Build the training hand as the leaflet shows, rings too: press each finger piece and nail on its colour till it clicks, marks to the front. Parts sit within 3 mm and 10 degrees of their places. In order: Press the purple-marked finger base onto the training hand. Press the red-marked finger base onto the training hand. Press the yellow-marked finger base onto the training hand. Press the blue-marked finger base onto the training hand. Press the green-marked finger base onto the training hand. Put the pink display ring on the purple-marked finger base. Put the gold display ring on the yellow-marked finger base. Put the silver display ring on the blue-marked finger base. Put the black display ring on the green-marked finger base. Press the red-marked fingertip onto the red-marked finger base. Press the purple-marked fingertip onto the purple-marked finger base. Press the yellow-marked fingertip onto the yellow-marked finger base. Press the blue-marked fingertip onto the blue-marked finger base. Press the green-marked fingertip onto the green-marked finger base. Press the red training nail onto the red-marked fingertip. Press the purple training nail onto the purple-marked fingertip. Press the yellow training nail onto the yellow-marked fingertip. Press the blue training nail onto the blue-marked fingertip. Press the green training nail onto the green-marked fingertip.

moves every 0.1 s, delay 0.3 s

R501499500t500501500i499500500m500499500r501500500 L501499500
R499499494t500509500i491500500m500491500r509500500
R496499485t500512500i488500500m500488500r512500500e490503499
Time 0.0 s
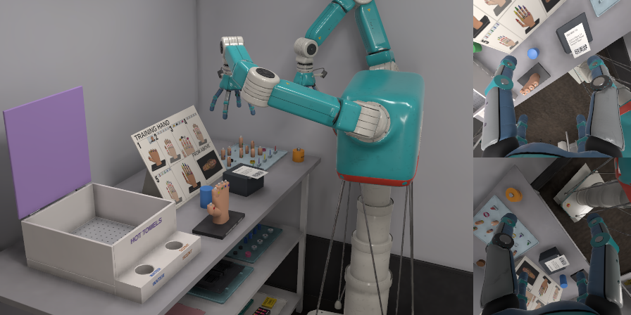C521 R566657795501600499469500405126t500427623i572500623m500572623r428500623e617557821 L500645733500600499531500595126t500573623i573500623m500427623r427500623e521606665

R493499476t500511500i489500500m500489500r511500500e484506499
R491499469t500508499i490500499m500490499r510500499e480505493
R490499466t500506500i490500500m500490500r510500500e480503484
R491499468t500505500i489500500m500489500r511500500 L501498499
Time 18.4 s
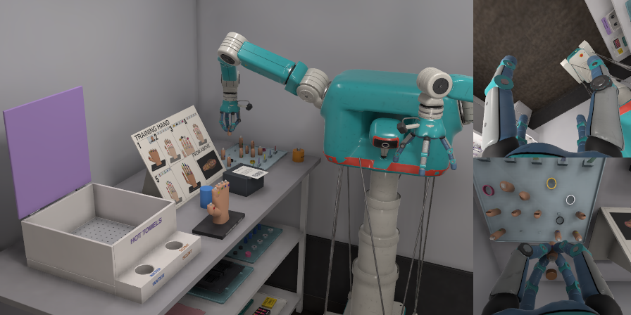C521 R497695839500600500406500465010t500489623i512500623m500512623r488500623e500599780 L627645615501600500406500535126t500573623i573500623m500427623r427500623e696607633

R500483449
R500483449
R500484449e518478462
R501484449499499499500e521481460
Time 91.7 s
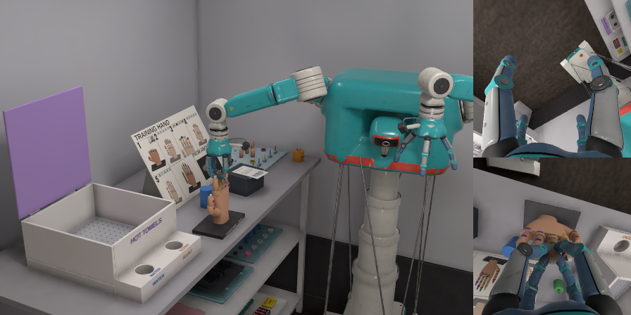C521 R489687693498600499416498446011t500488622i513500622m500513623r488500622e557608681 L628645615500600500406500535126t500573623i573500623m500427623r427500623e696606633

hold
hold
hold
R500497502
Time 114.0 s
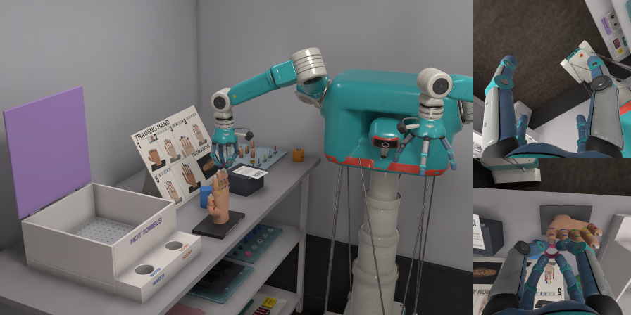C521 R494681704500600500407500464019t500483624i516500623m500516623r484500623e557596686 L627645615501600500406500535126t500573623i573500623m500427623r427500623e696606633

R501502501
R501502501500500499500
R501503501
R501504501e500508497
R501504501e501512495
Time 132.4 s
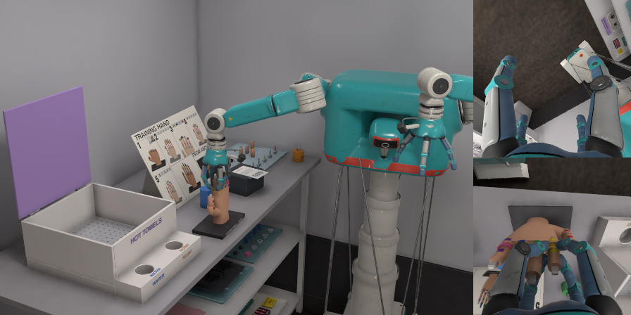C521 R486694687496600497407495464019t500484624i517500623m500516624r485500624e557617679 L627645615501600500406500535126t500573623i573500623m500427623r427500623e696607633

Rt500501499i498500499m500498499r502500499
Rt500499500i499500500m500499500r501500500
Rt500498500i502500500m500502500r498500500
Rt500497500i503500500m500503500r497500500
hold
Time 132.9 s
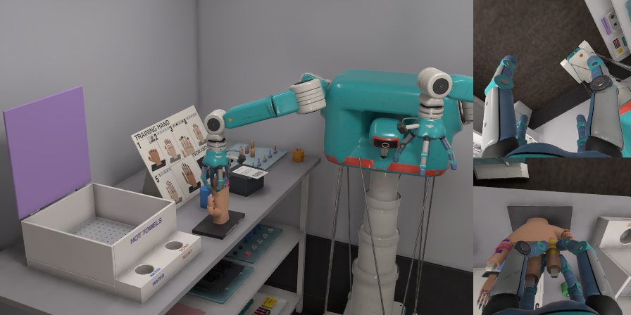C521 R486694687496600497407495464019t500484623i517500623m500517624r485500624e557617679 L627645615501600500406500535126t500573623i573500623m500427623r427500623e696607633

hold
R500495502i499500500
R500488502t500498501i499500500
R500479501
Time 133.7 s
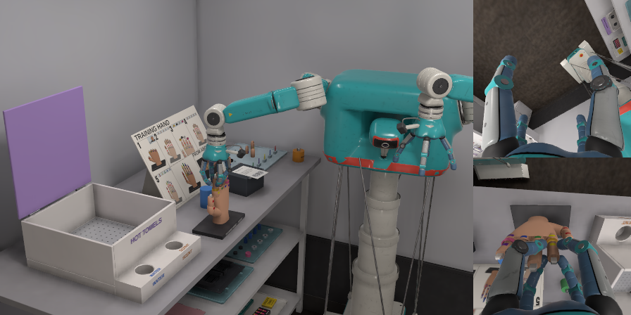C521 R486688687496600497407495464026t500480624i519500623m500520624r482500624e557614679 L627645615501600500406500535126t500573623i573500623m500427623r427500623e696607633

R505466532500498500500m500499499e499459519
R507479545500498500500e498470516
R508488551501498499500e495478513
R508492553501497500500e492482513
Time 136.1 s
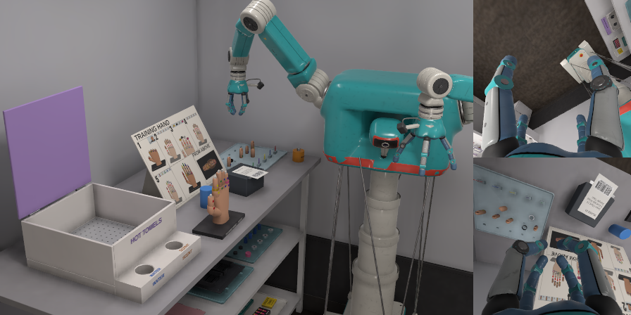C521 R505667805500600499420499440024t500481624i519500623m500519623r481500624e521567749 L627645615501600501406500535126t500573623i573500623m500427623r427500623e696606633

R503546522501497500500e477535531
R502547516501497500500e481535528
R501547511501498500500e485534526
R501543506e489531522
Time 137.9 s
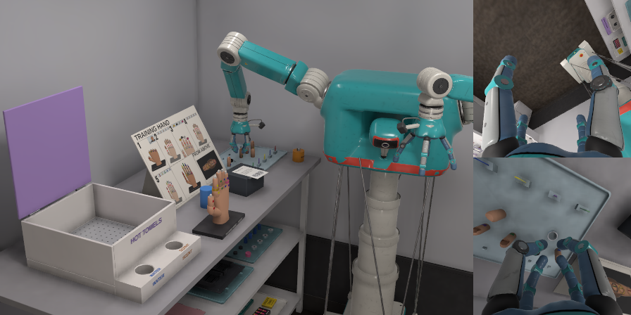C521 R508713824501600500424500435024t500481624i519500623m500519623r481500624e500602781 L627645615501600500406500535126t500573623i573500623m500427623r427500623e696607633

R500518500
R500514501
R500509501
R500504500
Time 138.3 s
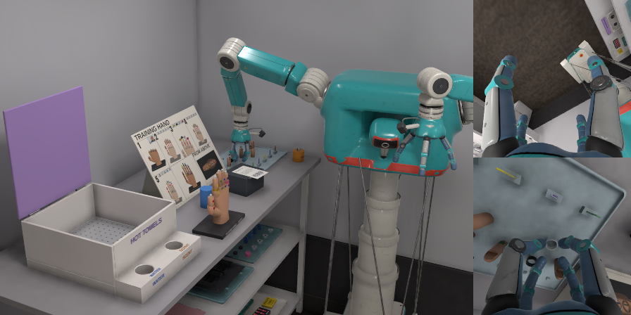C521 R508722823500600500425500434031t500478623i522500623m500522623r478500623e499608785 L627645615501600500406500535126t500573623i573500623m500427623r427500623e696607633

R500501500
hold
hold
hold
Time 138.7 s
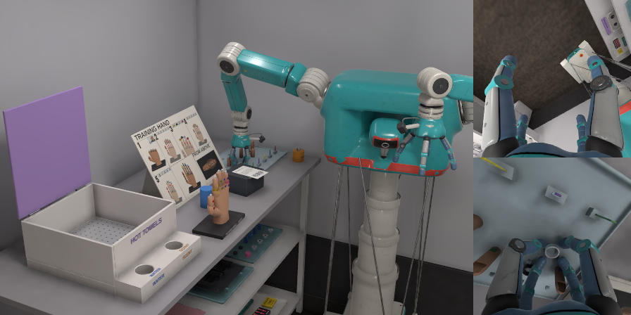C521 R508727823500600500425499434031t500478623i522500623m500522623r478500623e499611787 L627645615501600500406500535126t500573623i573500623m500427623r427500623e696607633

Rt500504500i495500500m500496500r505500500
hold
Rm500496500r506500500
Rt500504500i494500499m500495500r506500499
Rt500504500i495500500r507500499
Ri495500500m500495500r507500499
Rt500500499i499500500m500499500r502500499
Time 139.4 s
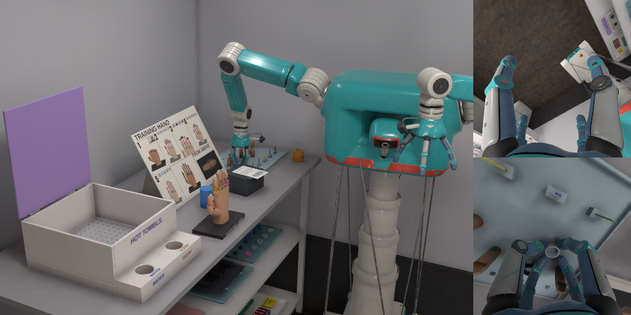C521 R508727823499600500425500434024t500482623i518500623m500519623r480500624e499611787 L627645615501600500406500535126t500573623i573500623m500427623r427500623e696607633

Rt500501499i498500498m500497498r504500498
R501499500
R501495500m500498499
R501490500r503500499
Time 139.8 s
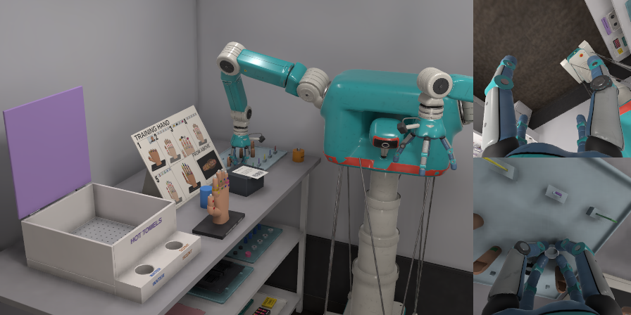C521 R508727823499600500425500434020t500484623i516500624m500517624r482500624e499611787 L627645615501600500406500535126t500573623i573500623m500427623r427500623e696607633

R500486501
R500486501
R501489501
R500493501i498500500
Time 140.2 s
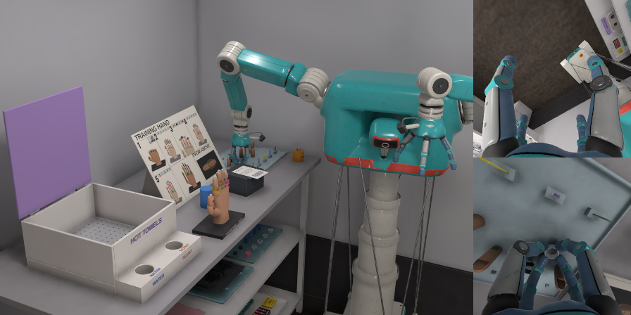C521 R508725823499600500425499434020t500483623i516500623m500517623r483500623e499610786 L627645615501600500406500535126t500573623i573500623m500427623r427500623e696607633

hold
hold
Ri498500499
hold
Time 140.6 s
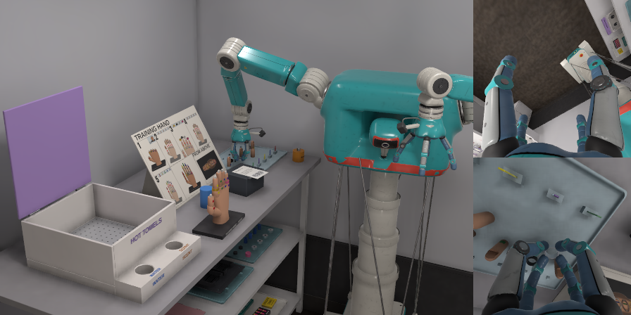C521 R508721823499600500425499434020t500484623i516500623m500517623r482500623e499607784 L627645615501600500406500535126t500573623i573500623m500427623r427500623e696607633

R500495500
R500488500
R501478500
R501469499500501500500e500482482
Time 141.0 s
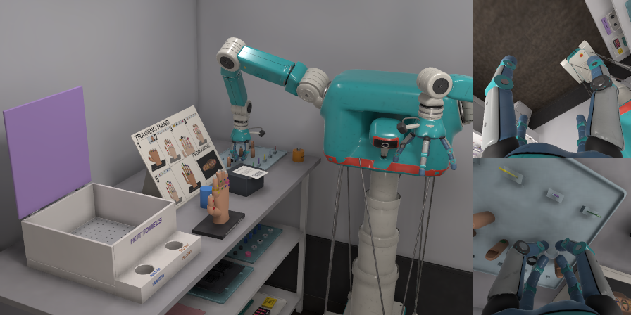C521 R508721823499600500425499434020t500483623i516500623m500517623r482500623e499607784 L627645615501600500406500535126t500573623i573500623m500427623r427500623e696607633

R500461495
R498455488500502500500
R497455477500503500500
R496460466500503500500
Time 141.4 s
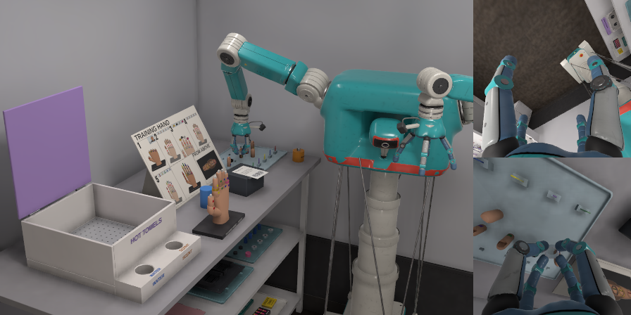C521 R508712823499600500424499435020t500483623i516500623m500517623r483500623e499601779 L627645615501600500406500535126t500573623i573500623m500427623r427500623e696607633

R495469457500504500500
R494479451499504500500
R494485448499504499500
R493488447499504499500
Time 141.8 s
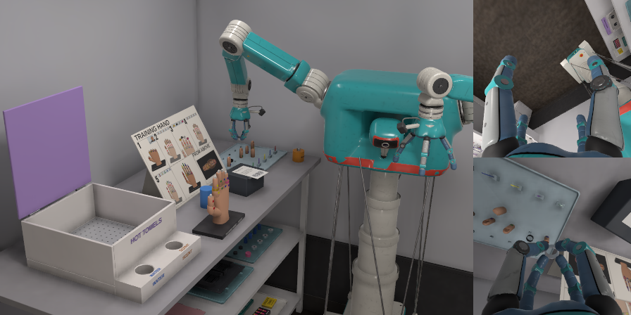C521 R507694813499600501422500437020t500484623i516500623m500517623r483500623e503587763 L627645615501600500406500535126t500573623i573500623m500427623r427500623e696607633

R493488446500504500500
R493488446500504500500
R493488447499505500500e528492456
R493488447499505500500
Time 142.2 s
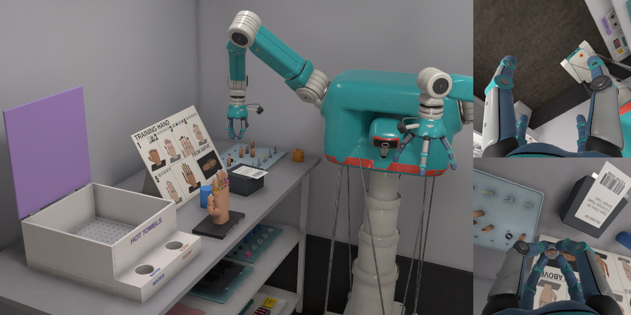C521 R504687790499600500418500443020t500484623i516500623m500517623r483500623e511577744 L627645615501600500406500535126t500573623i573500623m500427623r427500623e696606633

R494488447499505501500
R494488447499505500500
R494489446499504500500
R494489447499504500500e536508465
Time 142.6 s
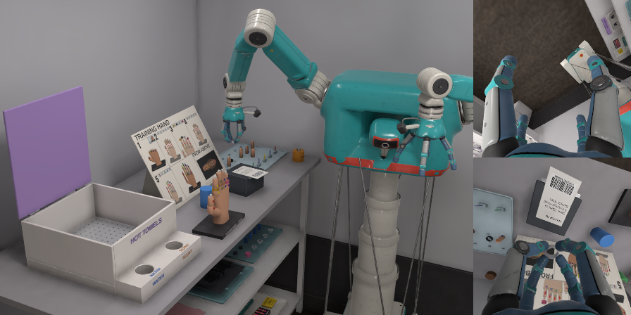C521 R500682767499600501414499448020t500484623i516500623m500517623r483500623e524574723 L627645615501600500406500535126t500573623i573500623m500427623r427500623e696607633

R493488448499505500500r502500499e535509471
R493488447500505500500i497500499e534511474
R493488447500504500500
R494488447499504500500
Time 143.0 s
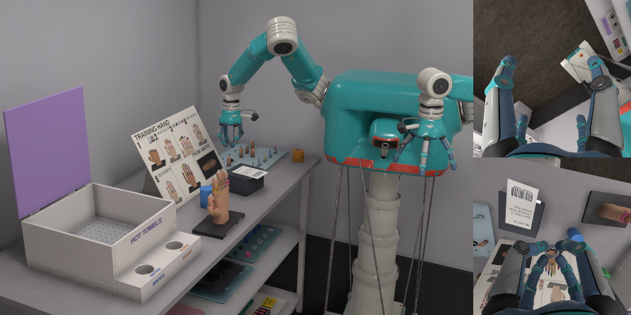C521 R497678743498600501411499454020t500484623i516500623m500517623r483500623e540577704 L627645615501600500406500535126t500573623i573500623m500427623r427500623e696607633

R494489449499504500500
R493490450499503500500
R495497458499502500500
R496509469499502500500e502511493
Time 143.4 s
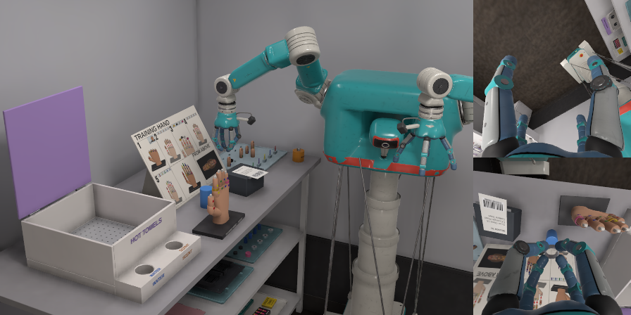C521 R494673719498600501408499460020t500484623i516500623m500517623r482500623e554583694 L627645615501600500406500535126t500573623i573500623m500427623r427500623e696607633

R498515482e498511494
R499514492e498512493
R500509499e499509495
R500504501
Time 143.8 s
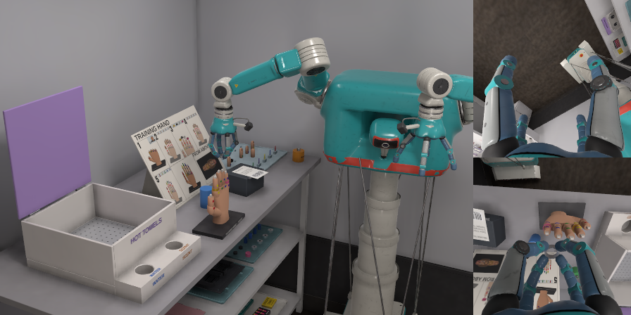C521 R492673701498600501407498464020t500484623i516500623m500517623r482500623e559590689 L627645615501600500406500535126t500573623i573500623m500427623r427500623e696607633

hold
R500498501i498499499
Ri498499499
Ri498499499
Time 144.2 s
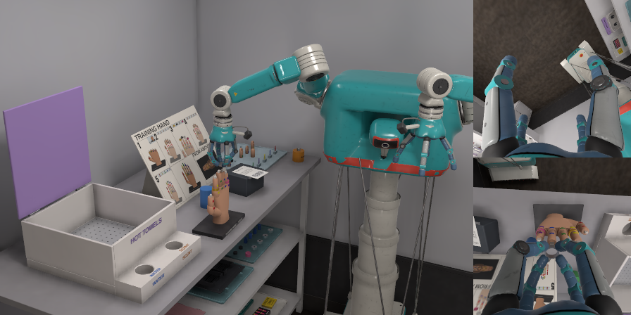C521 R492678698498600501407498464020t500484623i516500623m500517623r482500623e559594687 L627645615501600501406500535126t500573623i573500623m500427623r427500623e696607633

Ri498499499
Ri498499499
Ri498499499
R501500501i498499499m500497499
R501502501498500498500i498499499e497504498
R500503501i498499499e496507497
R500504501i498499499e498509496
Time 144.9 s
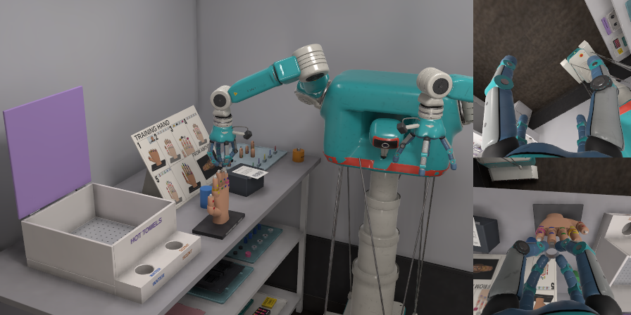C521 R491678698498600501407498464020t500484623i516500623m500517623r482500623e559594687 L627645615501600500406500535126t500573623i573500623m500427623r427500623e696607633

R500504501i498499499m500498499e501510495
R501504501i498499499e500511495
R501504501e501511495
R500504501e501511495
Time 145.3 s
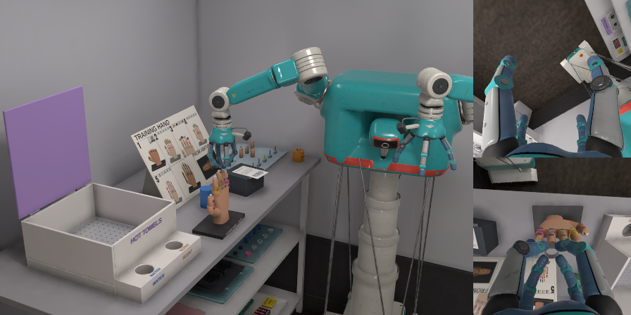C521 R492679698499600499407499464020t500483623i516500623m500517623r482500623e558596686 L627645615501600500406500535126t500573623i573500623m500427623r427500623e696607633

R500504501e500509496
R500503501
R500504501
R501504501
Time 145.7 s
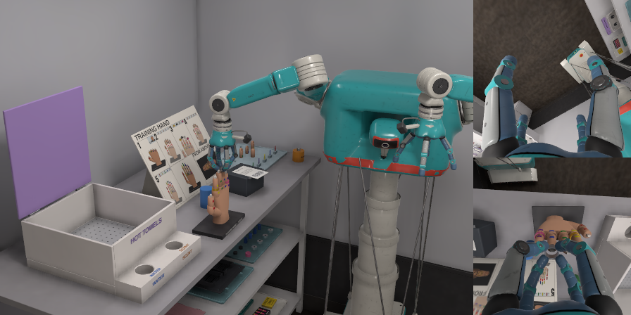C521 R492682698499600499407499464020t500483623i516500623m500517623r482500623e558601683 L627645615501600500406500535126t500573623i573500623m500427623r427500623e696607633

R501504501
R501504501
R500504501
R500504501e500508497
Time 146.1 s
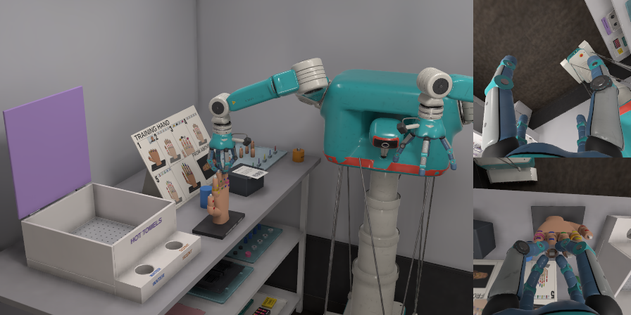C521 R492684698499600499407499464020t500483623i516500623m500517623r482500623e558603683 L627645615501600500406500535126t500573623i573500623m500427623r427500623e696607633

R500504501e501511496
R501504501e501512496
R501504501e500510497
R500503501e500507498
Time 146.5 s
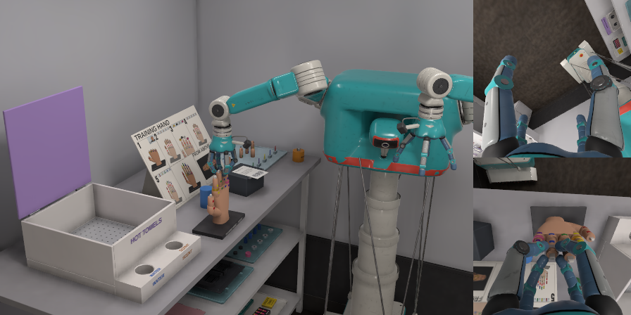C521 R492686698499600499407499464020t500483623i516500623m500517623r482500623e558605682 L627645615501600500406500535126t500573623i573500623m500427623r427500623e696606633

R500503501e499504499
R500504500
R501504500
R501504501
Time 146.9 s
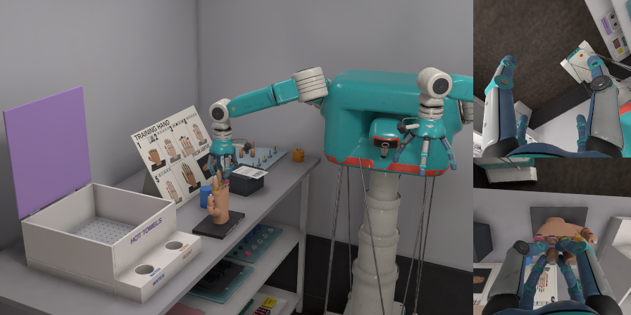C521 R492688698499600499407499464020t500483623i516500623m500517623r482500623e558609681 L627645615501600500406500535126t500573623i573500623m500427623r427500623e696607633

R500503501
hold
hold
hold
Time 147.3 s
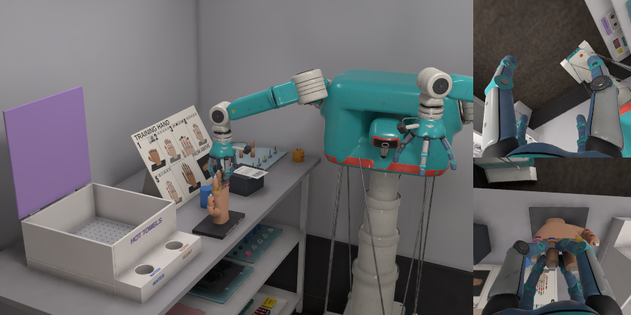C521 R492691698499600499407499464020t500483623i516500623m500517623r482500623e558610680 L627645615501600500406500535126t500573623i573500623m500427623r427500623e696606633

Rt500501500i499499500m500499500r501500500
Rt500501500i499500500m500499500r501500500
R501494501t500498500i502500500m500502500r498500500
R501487501
R500477501e503482505
R500468502e501468511
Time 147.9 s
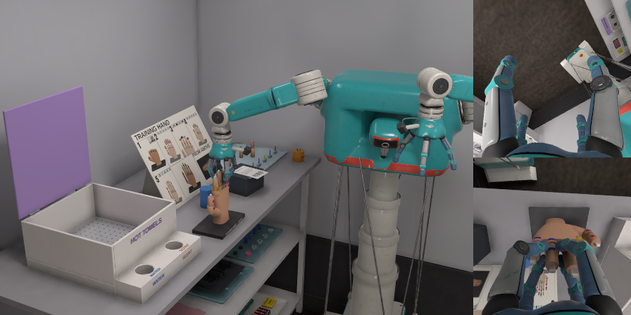C521 R492691698499600499407499464020t500483623i516500623m500517623r482500624e557611680 L627645615501600500406500535126t500573623i573500623m500427623r427500623e696606633

R501461505i501500500e500456518
R501455512e502456521
R501460525r501500500e501466519
R502475542500499500500i501500500e495476515
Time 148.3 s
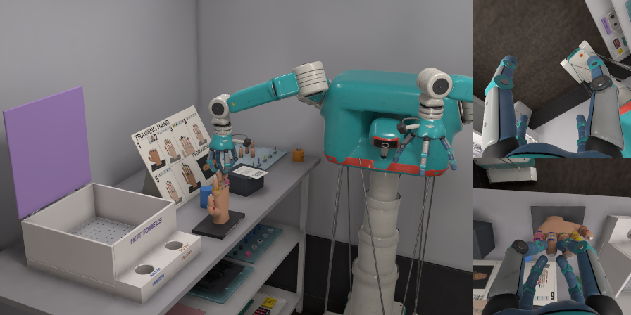C521 R492683698499600499407499464024t500482623i518500623m500519623r480500623e558602683 L627645615501600501406500535126t500573623i573500623m500427623r427500623e696607633

R502487552e488480515
R502491556e483482516
R503492556501499500500e480483519
R503493556
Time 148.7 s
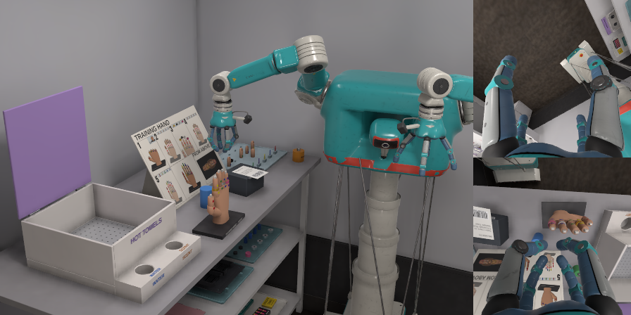C521 R492668706499600499407499464024t500482623i518500623m500519623r481500623e558587691 L627645615501600501406500535126t500573623i573500623m500427623r427500623e696607633

R503494556
R502493557500499500500e475485526
R502493556e475484530
R503493556501499500500e475486531
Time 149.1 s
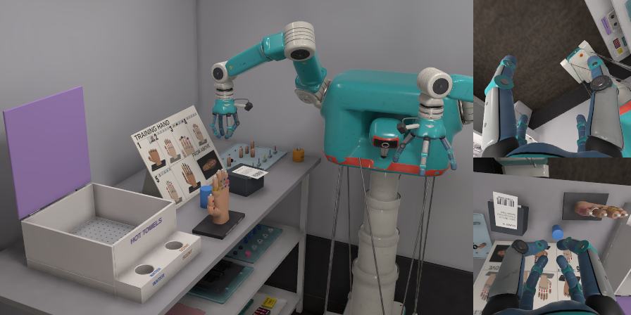C521 R493664733500600499407499462024t500482623i519500623m500519623r481500623e549579699 L627645615501600501406500535126t500573623i573500623m500427623r427500623e696607633

R503493556e475489532
R502493556e476491535
R502494555501499500500e477493537
R503495556
